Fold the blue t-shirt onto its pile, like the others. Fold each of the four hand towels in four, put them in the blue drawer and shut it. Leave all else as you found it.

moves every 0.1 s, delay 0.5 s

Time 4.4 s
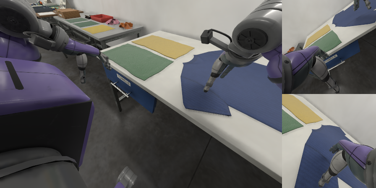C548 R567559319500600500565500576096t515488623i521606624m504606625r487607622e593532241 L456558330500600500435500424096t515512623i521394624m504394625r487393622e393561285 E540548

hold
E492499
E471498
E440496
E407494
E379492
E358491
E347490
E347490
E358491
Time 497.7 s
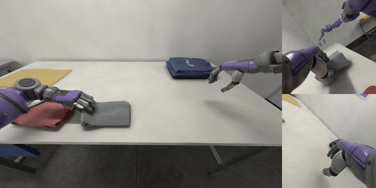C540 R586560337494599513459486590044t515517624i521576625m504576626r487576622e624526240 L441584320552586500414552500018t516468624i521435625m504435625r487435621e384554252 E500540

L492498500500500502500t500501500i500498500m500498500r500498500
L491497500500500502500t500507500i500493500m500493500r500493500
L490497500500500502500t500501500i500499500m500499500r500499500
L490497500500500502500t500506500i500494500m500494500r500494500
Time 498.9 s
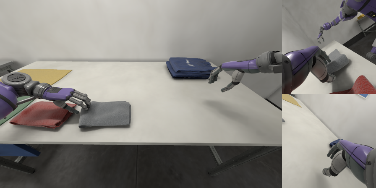C540 R586560337494599513459486590044t515517624i521576625m504576626r487576622e624526240 L432582320545589499411545500052t515487625i521420626m504419625r488419622e383551252 E500540

L493486501500499504500m500501500
L496485502500496505500
L500486504499493506500t500499500i500501500r500501500e497489497
L502485505499492506500
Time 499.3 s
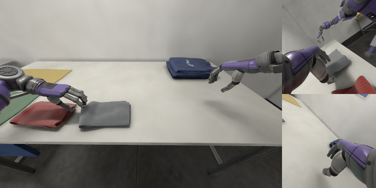C540 R586560337494599513459486590044t515517624i521576625m504576626r487576622e624526240 L429576320540591500409540500055t515488625i521418626m504418625r488418622e382548252 E500540

L501485505500492505500r500502500
L500485505500491505500t501495500i500502500m500502500
L501485505499491506500t500498500r500502500
L502485505499491506500t500496500i500502500
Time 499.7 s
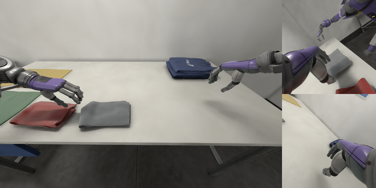C540 R586561337494599513459486590044t515517624i521576625m504576626r487576622e624526240 L427571321534594501406534495055t515488625i521418626m504419625r488418622e382545252 E500540

L502486506499491505500t500501500m500501500
L502489506500489504500
L504493508500487502500t500501500
L505495508499487501500
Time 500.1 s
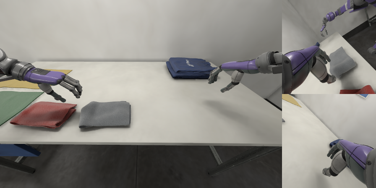C540 R586561337494599513459486590044t515517624i521576625m504576626r487576622e624526240 L427564324525597504405525483050t515485625i521420626m504420625r488419622e381542251 E500540

L506495508499487501500t500499500i500501500m500501500r500501500
L506495508500486501500
L505495509500486501500
L505495509499487501500
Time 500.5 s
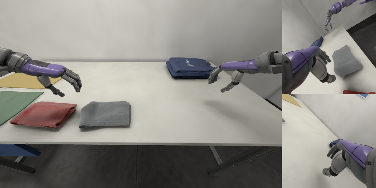C540 R586561337494599513459486590044t515517624i521576625m504576626r487576622e624526240 L428560326518598507408519467049t515485625i521421626m504421625r488420622e380540251 E500540

L506495509499487502500m500501500r500501500
L506495508499486502500
L505495508500486501500t500499500i500501500
L505496508500487501500e500495501
